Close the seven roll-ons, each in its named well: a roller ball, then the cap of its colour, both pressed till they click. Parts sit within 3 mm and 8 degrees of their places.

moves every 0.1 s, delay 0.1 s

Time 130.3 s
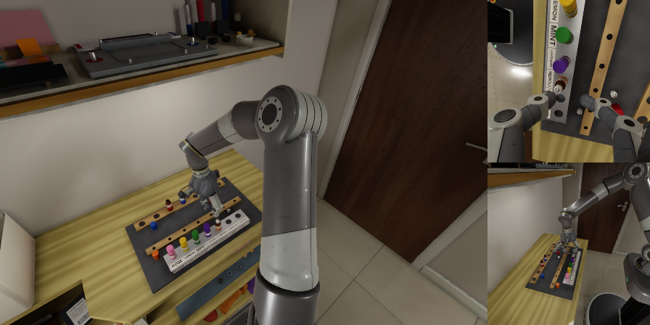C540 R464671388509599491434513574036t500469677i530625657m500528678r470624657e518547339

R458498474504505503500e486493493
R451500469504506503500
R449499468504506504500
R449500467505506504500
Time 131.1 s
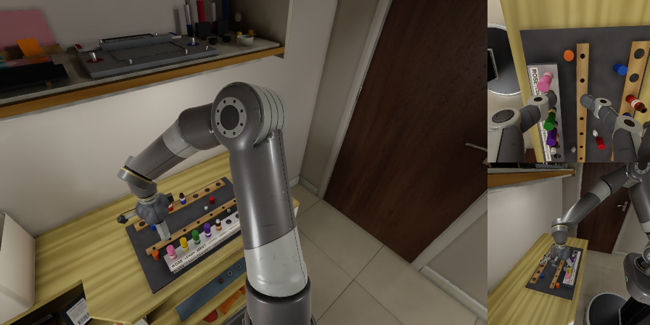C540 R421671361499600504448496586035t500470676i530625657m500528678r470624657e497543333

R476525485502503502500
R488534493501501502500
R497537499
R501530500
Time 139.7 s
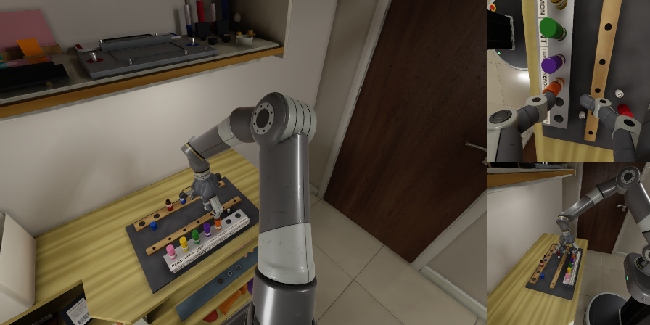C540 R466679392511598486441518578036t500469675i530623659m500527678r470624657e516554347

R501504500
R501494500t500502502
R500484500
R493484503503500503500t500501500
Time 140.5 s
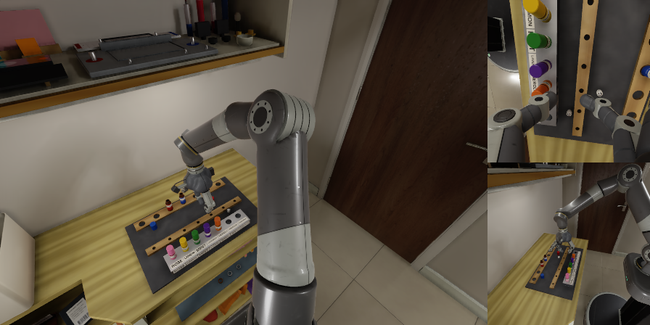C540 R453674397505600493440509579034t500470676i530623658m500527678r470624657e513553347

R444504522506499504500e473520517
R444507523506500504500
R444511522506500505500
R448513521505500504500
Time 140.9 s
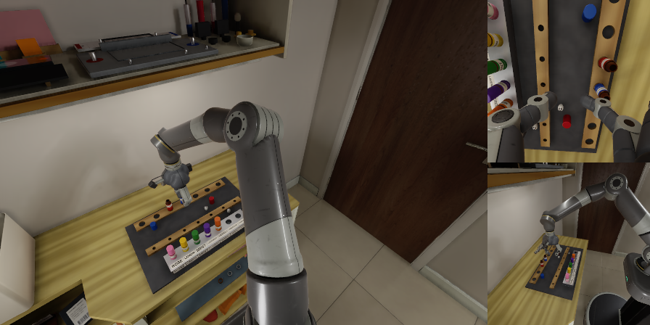C540 R426677408499600501439499579034t500470676i530623658m500527678r470624657e500564354

R455513518505500504500
R469510512504500503500
R484506507503500502500
R494502504
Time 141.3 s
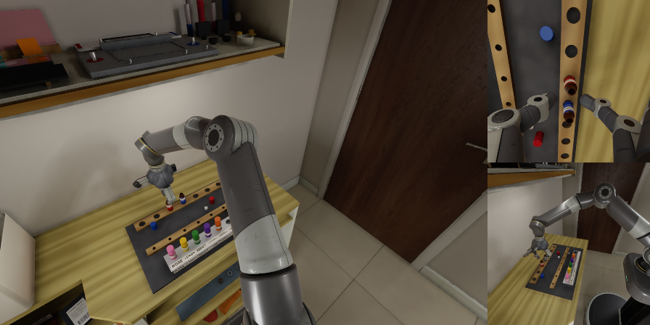C540 R414681413496600505439494579034t500470676i530623658m500528678r470624657e490571357

R499501501
hold
hold
R501508500
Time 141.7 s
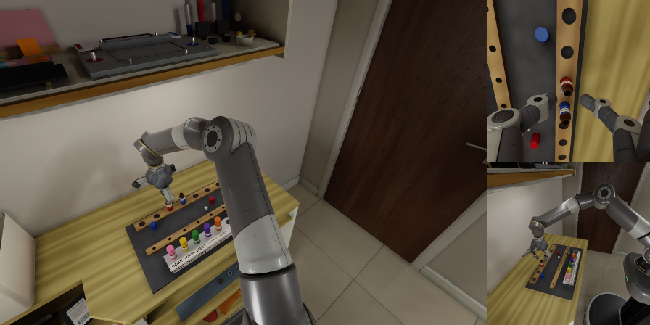C540 R414681413496600505439493579034t500470676i530623658m500528678r470624657e490571357

R500516500
R500522500
R500522500e500512507
R501518500
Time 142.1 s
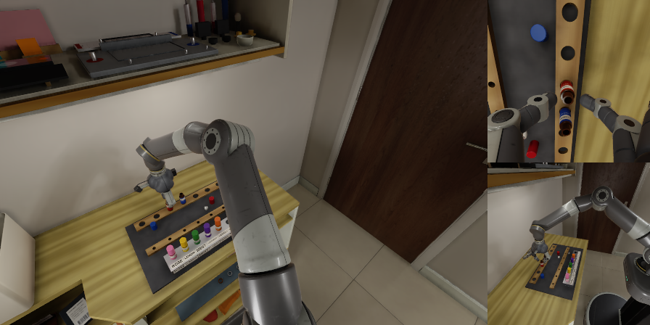C540 R414691413496600505439493579034t500470676i530623658m500528678r470624657e489576359

R501512500
R500505500
hold
hold
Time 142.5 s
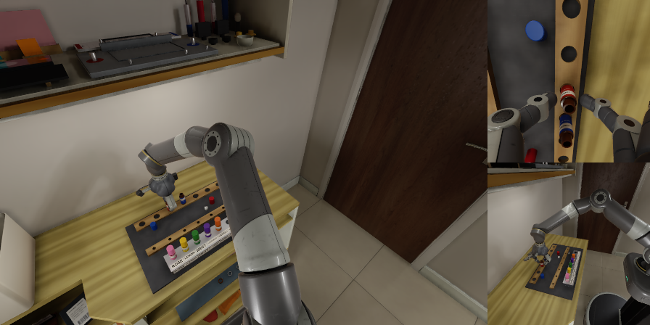C540 R414693413496600505439493579034t500470676i530623658m500528678r470624657e489578360

Rt500504500i500501499m500496500
Rm500495500
Rt500505500m500495500
Rt500504500i500502498m500495500
Rt500504500m500495500
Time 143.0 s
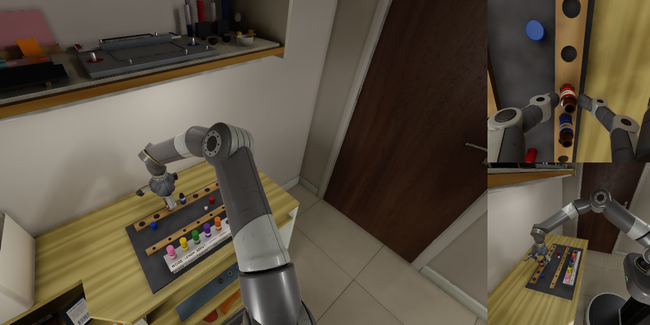C540 R414693413496600505439493579024t500475676i530622659m500522678r470624657e489577360

Rt500504500m500495500
Rt500501500m500498499
Rt500503498i500501499m500493497r500498502
Rt500507497i500498502m500488495r500493506
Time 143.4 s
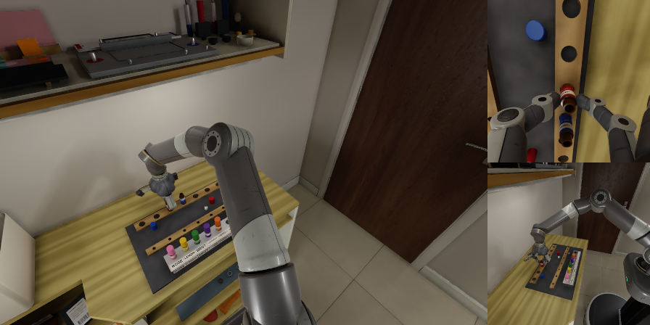C540 R414693413496600505439493579021t500476676i530621660m500520678r470624658e489577360

Rt500509497i500494505m500486495
R500499500i500492506r500492506
R500493500t500509497i500491506r500492506
R500485500i500493505r500492506
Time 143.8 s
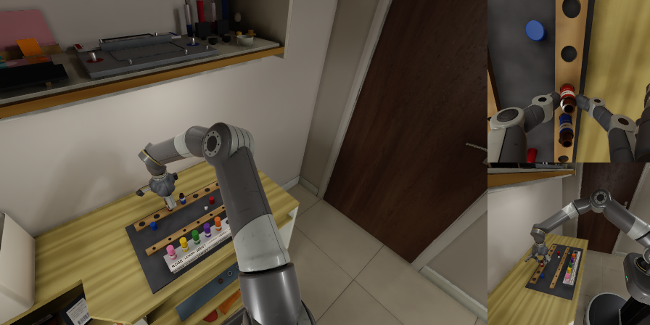C540 R414692413496600505439493579019t500477675i530612667m500519677r470614665e489577360

R500473500i500492505r500492505
R501463499i500492505r500492505
R508458497500501500500r500493504
R518459494500502500500i500495503r500493504
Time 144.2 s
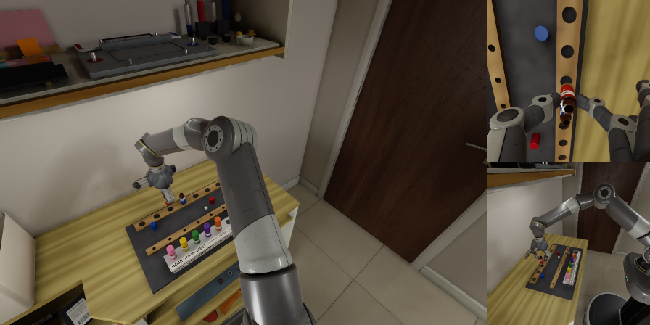C540 R415677413496600506440493579019t500477675i530604672m500519677r470605672e492568355

R534467490500504500500e530470484
R548478486499505500500i500497501r500495502
R557489484499506500500
R558497482499507500500i500498501r500497501
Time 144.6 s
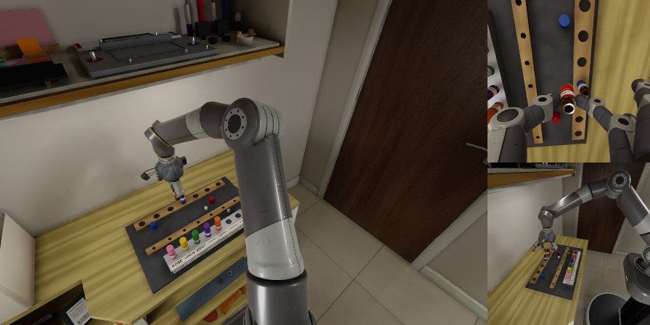C540 R434666407495600507445492583019t500477675i530600674m500519677r470598675e506554347

R559500481499507499500i500496502r500496501
R559500482499506499500
R559500482499506499500e530480474
R558501482499507500500e528483474
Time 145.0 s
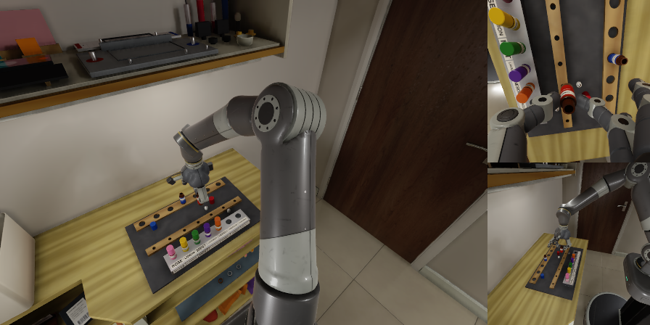C540 R460667399497600507454492588019t500477675i530596676m500519677r470594676e520544335

R554507484499507500500e523487477
R547514486499505499500e517492485
R532525490499503499500
R517532495
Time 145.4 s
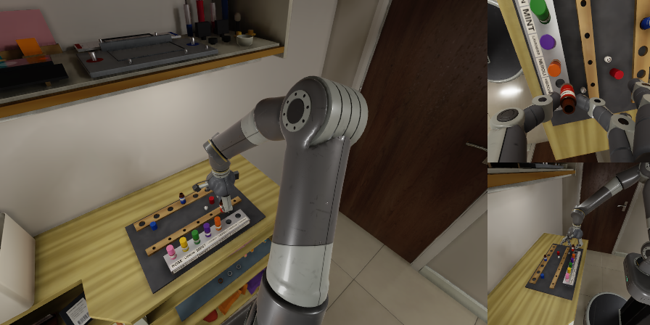C540 R480673393497600506461493592019t500477675i530596676m500519677r470594676e528540329

R507528498500501499500
R502518499
R500508499500500500500
R500502500
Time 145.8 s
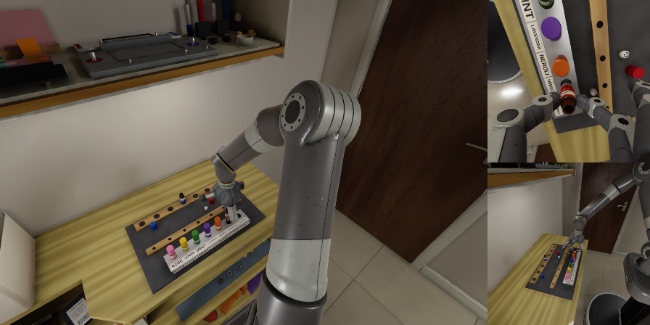C540 R482682392497600506462493592019t500477675i530596676m500519677r470594676e528543333

hold
hold
hold
hold
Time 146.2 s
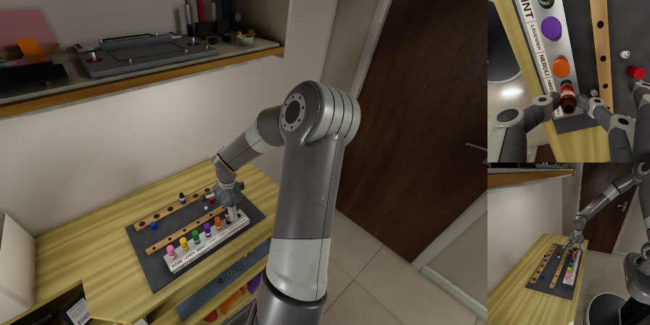C540 R482682392497600506462493592019t500477675i530596676m500519677r470594676e528543333

R500504500
R500508500499500500500
R499509500
R499508501
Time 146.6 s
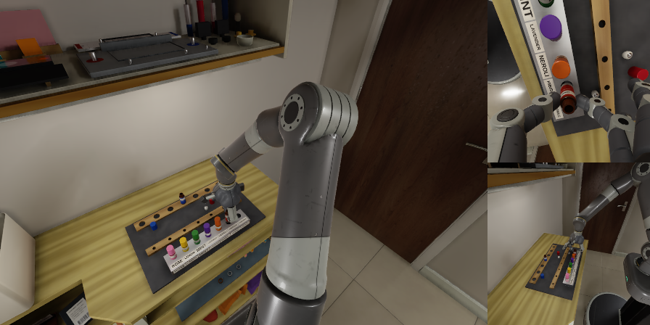C540 R482685392497600505462494592019t500477675i530596676m500519677r470594676e528545335

R500510500
R501513500
R500513500
R500510499
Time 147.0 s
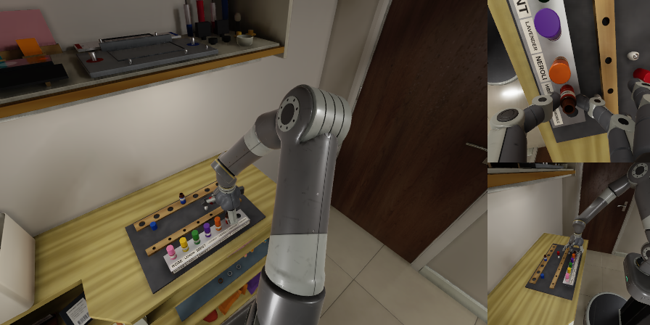C540 R482690392497600505462494592019t500477675i530596676m500519677r470594676e527547338

R500505499
hold
hold
R500500501t500507498i500499500m500490497
Rt500502499m500497499
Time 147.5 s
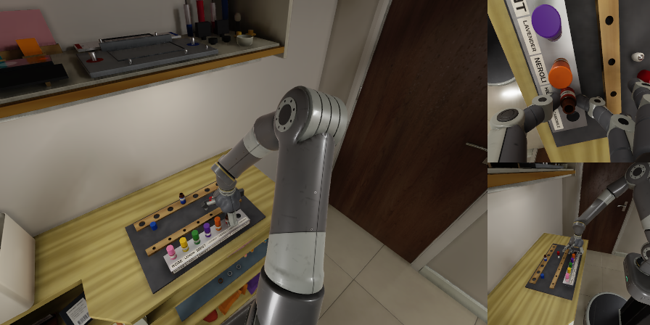C540 R482691392497600505462494592019t500477675i530595676m500519678r470594676e527548339

R500500500t500499500i500501500m500501500
R500498499t500498500i500501500m500502500
R500492500t500497500m500503500
R500485500t500496500m500503500
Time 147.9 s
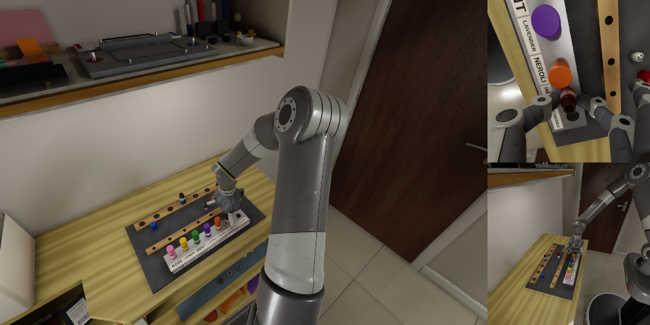C540 R482690392497600505462494592023t500475675i530596676m500521678r470594676e527547338

R500475500t500496500i500503498m500504500r500504498e506490486
R500469500500501500500t500498500i500515492m500504500r500516492e506487482
R500472503500506500500t500499500i500520488r500518490e501489484
R500482506499514500500i500519487m500502500r500521487
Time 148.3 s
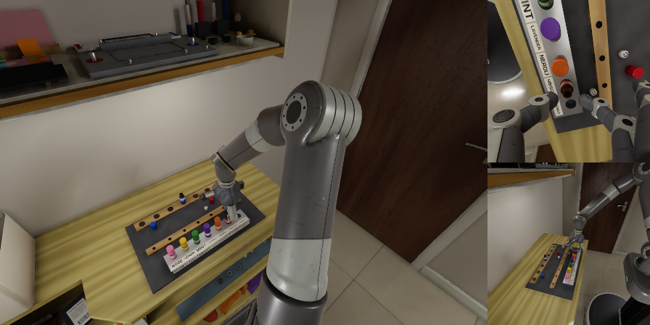C540 R482678393497600506465494594031t500472675i530611669m500526678r470607669e528542332

R499492513499525500500t500499500i500511491r500515489
R498497518500535500500i500509492r500511492
R498500520500540500500i500509492
R498502520500542499500i500507494r500503498e484506511
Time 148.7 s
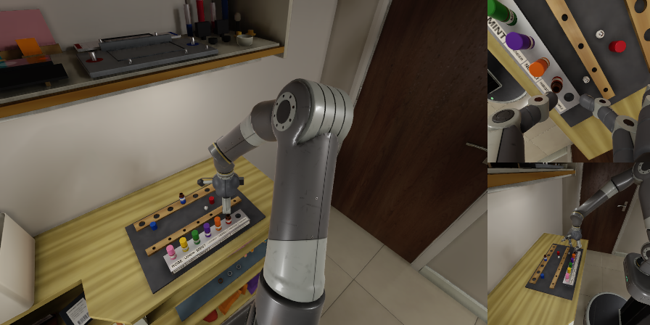C540 R481676400500600505513495599033t500471675i530618663m500527678r470624658e523543333

R499508521500543499500i500507494e485510515
R499517520501542500500e484514519
R499528517501535500500i500504496
R499534512501526500500i500502498r500501499
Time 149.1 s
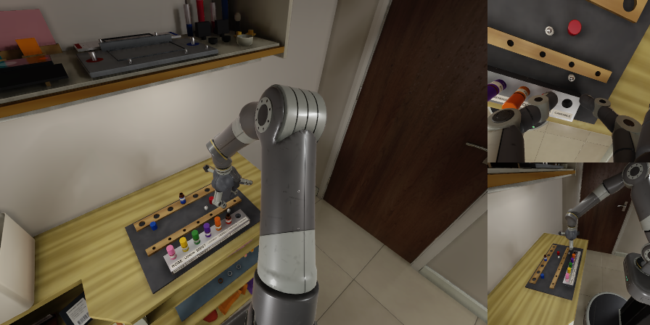C540 R481683408504600504568495573033t500471675i530624658m500527678r470624658e516549341

R499529507501514500500
R500518503501505500500i500503497
R501508500r500502498
hold
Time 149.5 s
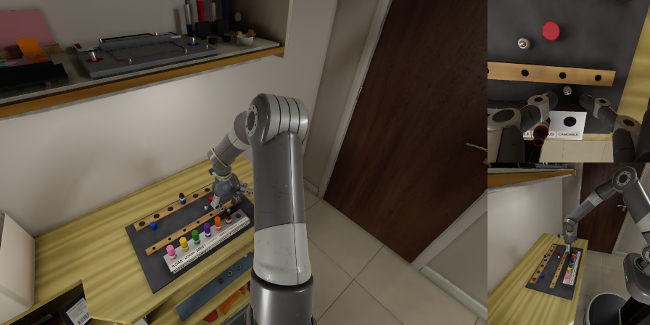C540 R481692410504600504577494563033t500471675i530622659m500527678r470623658e513554347

hold
hold
R500502499i500502498m500499500r500502498
R499505499t500503499i500501499m500494498r500500499
R499507500t500502500i500503497m500497500r500502498
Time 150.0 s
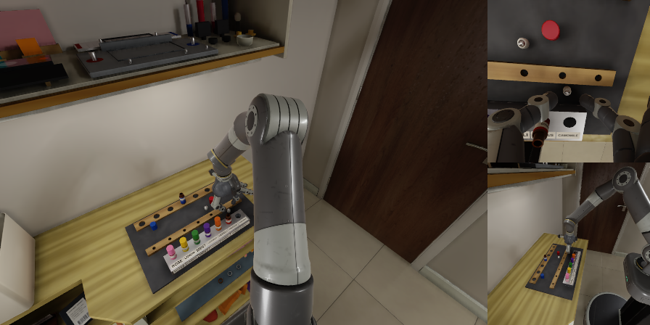C540 R481693410504600504577494563032t500471675i530622660m500526678r470622659e513554347

R500508500i500503497m500497499
R500510500t500505499i500501499m500493498r500501499
R500511500t500499500i500504497m500500501r500504496
R500510500t500503499i500503498m500496499r500502498
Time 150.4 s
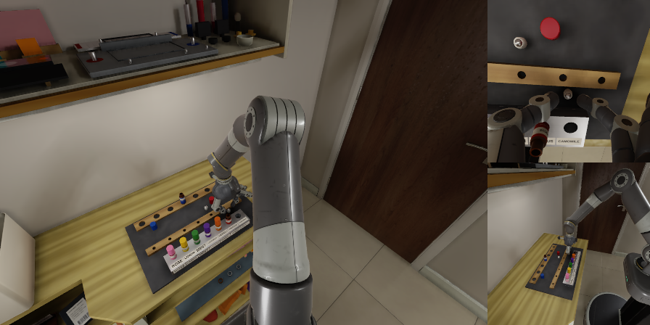C540 R481697410504600504577494564022t500474675i530620661m500520676r470620661e512556349

R500507500t500500501i500504496m500503502r500505495
Rt500502500i500501499m500497499r500504496
Rt500505499i500497502m500492498r500501499
R501500500t500500501i500504496m500502501r500505496
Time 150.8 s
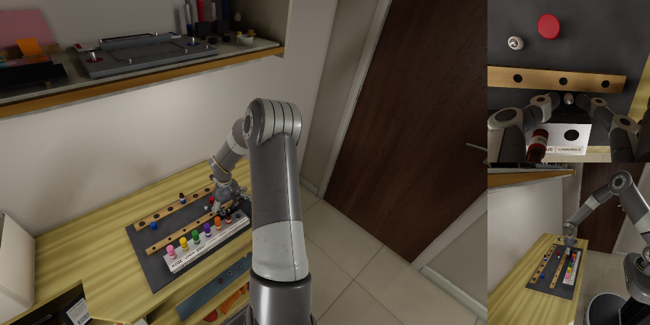C540 R481699410504600504577494564021t500475675i530621660m500519677r470619662e512557350

Rt500499501i500505496r500505496
R500500500i500505496
Ri500504496r500504496
Rt500505500m500495500r500502498
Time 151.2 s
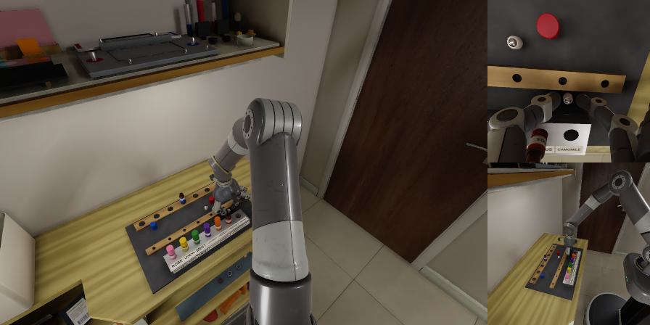C540 R481699410504600504577494564023t500475676i530624658m500522678r470623659e512557350

hold
Rt500505500m500494500
Rt500505500m500495500
Rt500505500m500495500
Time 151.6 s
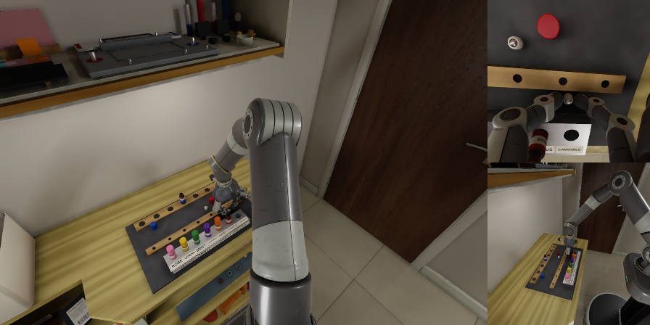C540 R481699410504600504577494564014t500480676i530621660m500517678r470624657e512557350

Rt500501500m500497499
Rt500503498i500502498m500493496r500497503
Rt500505497i500497503m500490495r500493506
R500497500i500493505m500491497r500493506
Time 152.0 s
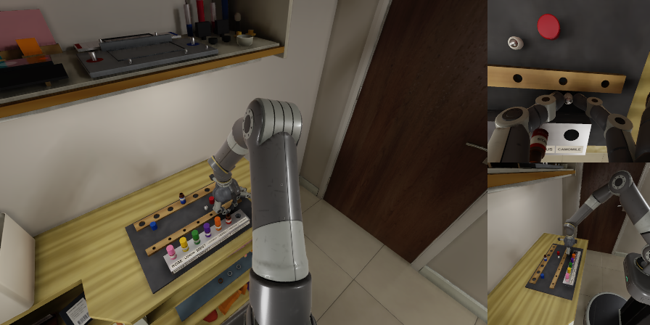C540 R481699410504600504577494564011t500481676i530620661m500515678r470623658e512557350

R500490500t500506498i500492506r500492506
R500479498500497500500i500492506r500492506
R501468495500491500500i500492505m500491497r500492506e510483484
R501461491500481500500i500494504r500492505e515479478
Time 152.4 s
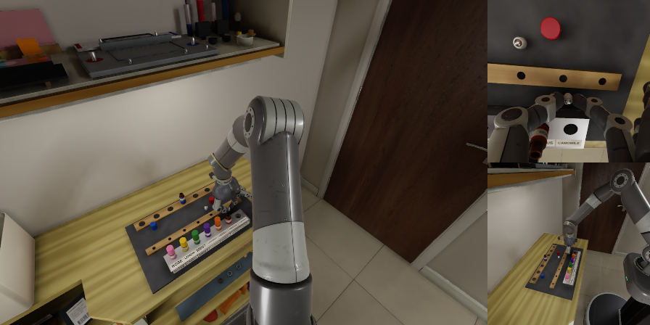C540 R481693409504600504575494566010t500481675i530611668m500515678r470613666e514552345

R501459485499470500500r500492505e517477474
R501466481499462500500i500496502r500494504e518480475
R501478480500458500500i500497502r500493504e518485479
R502490479499457500500i500497502r500496502e517491485
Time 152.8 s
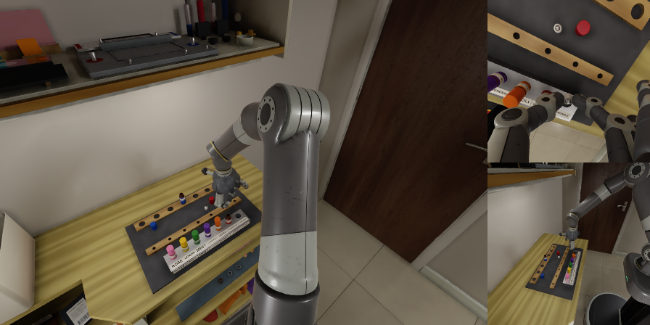C540 R481677403502600506535493593010t500481675i530604672m500515678r470605672e521543334

R502497479499457500500e517495490
R501501482499462500500i500499500r500498501e516498494
R501504486499469500500
R500506491499479500500
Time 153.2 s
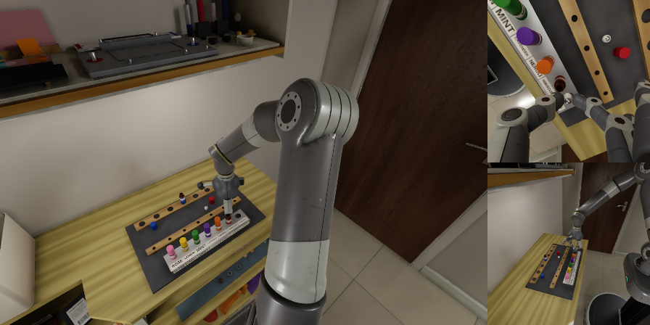C540 R482676394498600506475494597010t500481675i530602674m500515678r470600674e528542331

R500506495500491500500i500497501r500498501
R500504498500498500500
Ri500496502
Ri500495502r500499500
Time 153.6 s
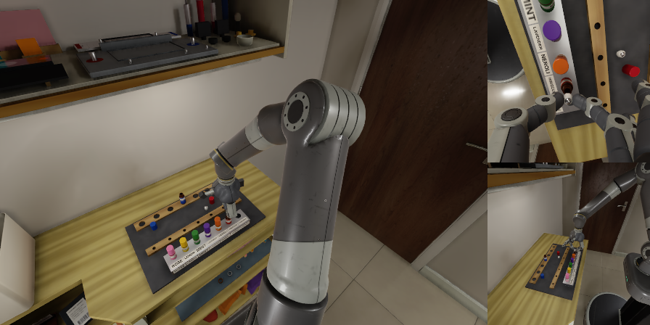C540 R482678392498600505462494592010t500481675i530599674m500515678r470598675e529542331

hold
R500500500
R500502500r500497501
R500506500
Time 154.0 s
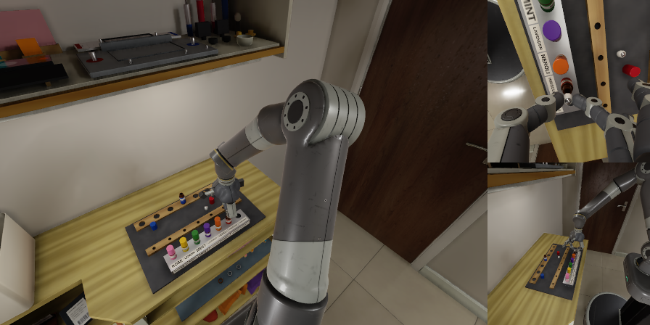C540 R482678392498600505462494592010t500481675i530595676m500515678r470597675e529542331

R500508500500500501500
R500507500
R500505500500500500500
R500505500
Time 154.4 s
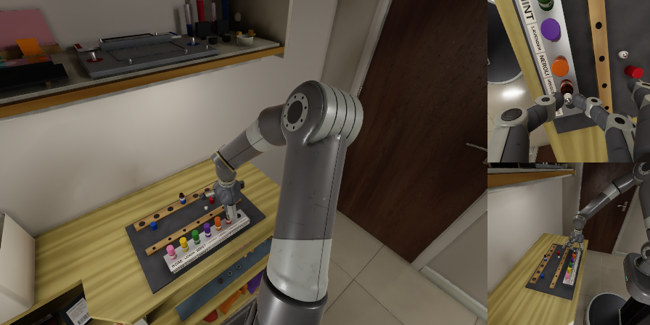C540 R482681392497600505462494592010t500481675i530595676m500515678r470595676e529544333

R500505500
R500504500
R500502500
hold
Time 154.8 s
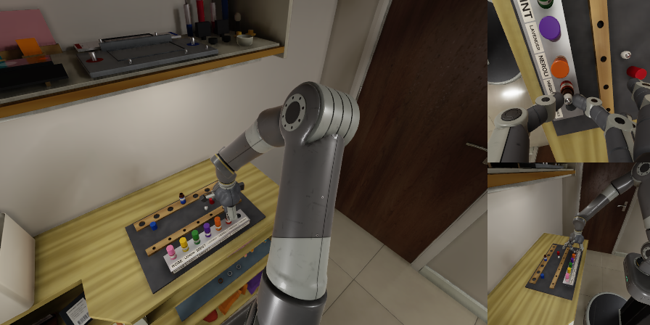C540 R482683392497600505462494592010t500481675i530595676m500515678r470595676e528544334

hold
R500501499t500503499m500496498
Rt500500499m500499500
R500500500t500498500m500501500
R500499500t500497500m500503500
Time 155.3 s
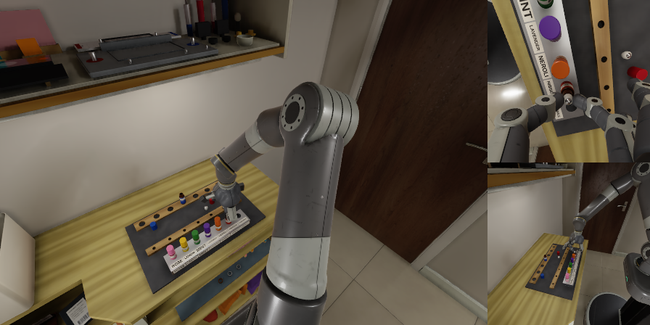C540 R482683392497600505462494592012t500481675i530595676m500516678r470595676e528544334

R500496500499500500500t500496500m500504500
R499492500498500499500t500494500i500508496m500507500r500509496
R499489503495500497500t500496500i500517491r500519490
R498488506492500496500i500517490r500522486
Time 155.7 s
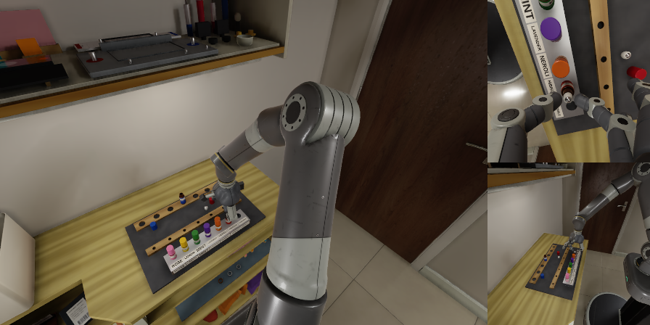C540 R482681392498600503462497592022t500476675i530599674m500521678r470600674e528544335

R495492511491500496500i500516489r500518487
R494497515492500496500i500514490r500512491
R494501514493500497500r500507494
R495504510495500498500i500506495r500504497
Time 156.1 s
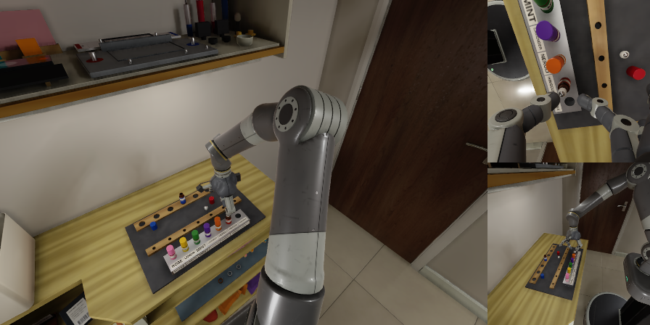C540 R480678397504599490462510592026t500474676i530621660m500523678r470622659e525550342

R498506505
R500508501
R500511499500500500500i500504497e502507506
R500514500e502508508
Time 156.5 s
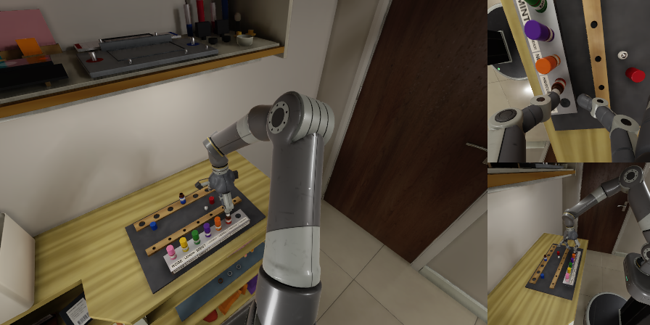C540 R479680399505599487462514592026t500474675i530621660m500523678r470625657e525554346

R500516501t500500501i500502498e501507507
R500518500i500501499e501507506
hold
R501517501t500500503
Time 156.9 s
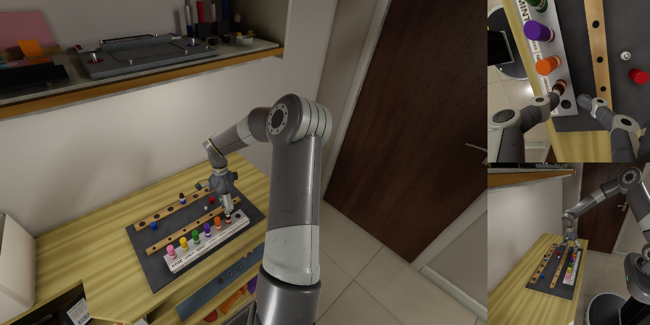C540 R479681399506599485463516591026t500474674i530625657m500523678r470625657e524555348

hold
Rt500500504
Rt500496504m500504500
R500511500t500495504
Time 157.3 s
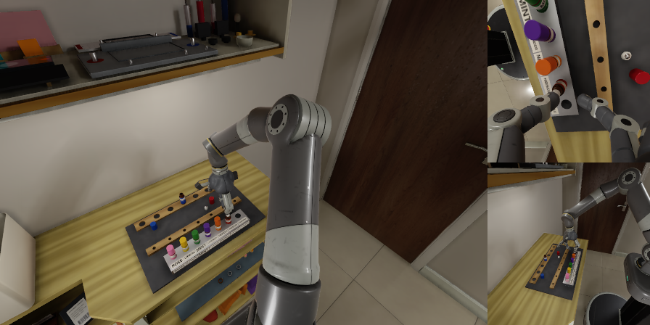C540 R479681400506599484463517591027t500474675i530625657m500524678r470625657e524555348

R501504500t500494504
R501492500
R500482500503499501500t500495502
R495483506504498501500t500498500
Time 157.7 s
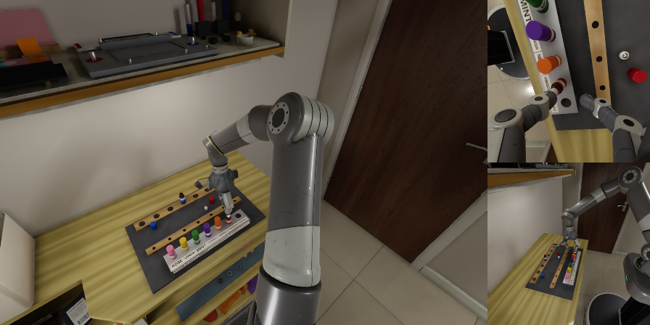C540 R479677399506599486462515591036t500468678i530625657m500527678r470625657e524552344

R489492515504496502500t500501498
R479507529506492503500
R471519539508488504500t500502498e493523523
R467528542509487505500
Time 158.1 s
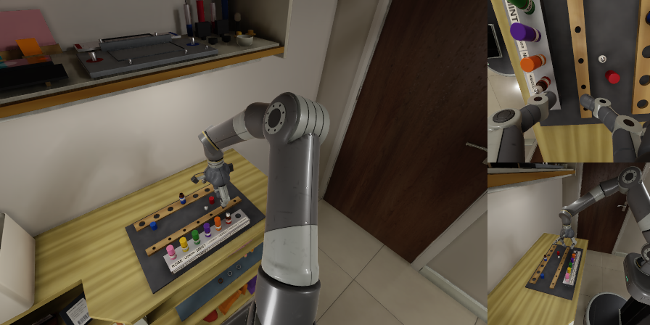C540 R470679410502600495451505587035t500469677i530625657m500527678r470625657e522557349

R470532540509488506500
R479526529507491505500
R487516517505494503500
R494507508
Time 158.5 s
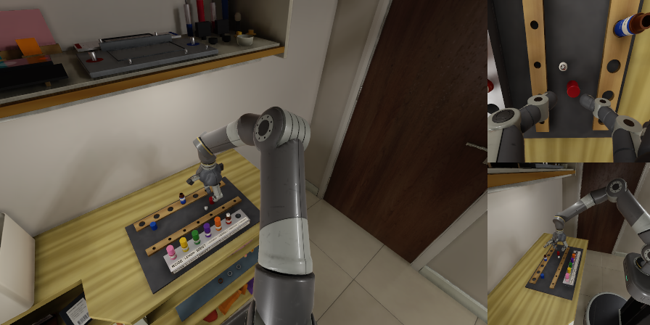C540 R461690424496600504440495579034t500470676i530625657m500527678r470625657e518568358

hold
hold
hold
R500505500
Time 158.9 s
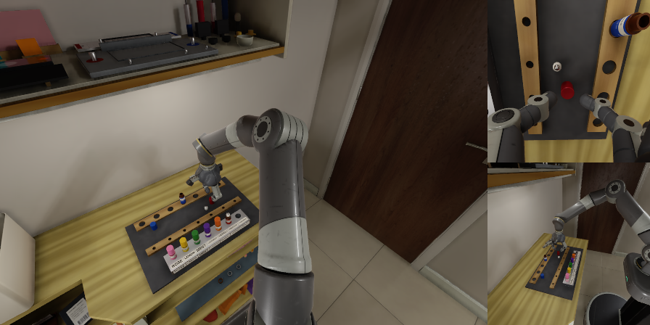C540 R460690424496600505439493579034t500470676i530625657m500527678r470625657e518568358

R500511500
R500515500
R500516500
R501513500
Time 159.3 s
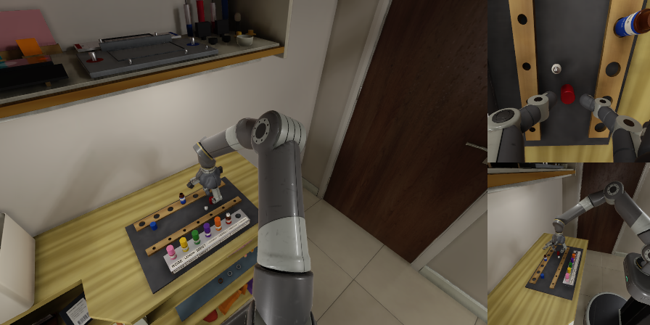C540 R460696424496600505439494579034t500470676i530625657m500527678r470625657e517571360

R501508500
hold
hold
hold
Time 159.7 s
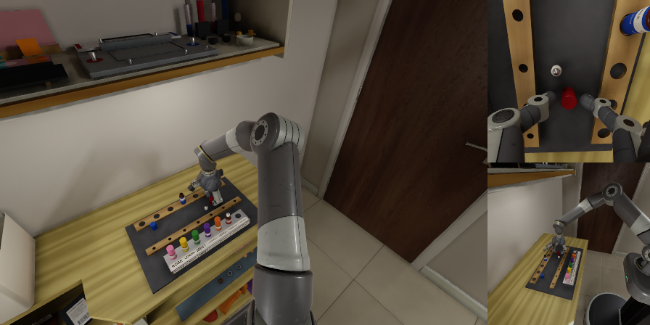C540 R460698424496600505439493579034t500470676i530625657m500527678r470625657e517572361

Rt500505500m500494500
hold
Rt500505500m500494500
Rt500505500m500494500
Rt500505500m500494500
